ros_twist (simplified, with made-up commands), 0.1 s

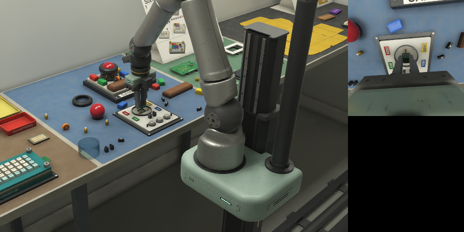R 20 -398 44, 0 0 -100, -100 -1 0, 17. Base. Camera 1028 763 883, -62 -61 -50, -71 70 3

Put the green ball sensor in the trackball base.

twist: {linear: {x: -0.001, y: 0.001, z: -0.006}, angular: {x: 0.00, y: 0.00, z: 0.00}}
gripper: {position: 0.012}
cmd_vel: {linear: {x: 0.000, y: 0.000}, angular: {z: 0.00}}
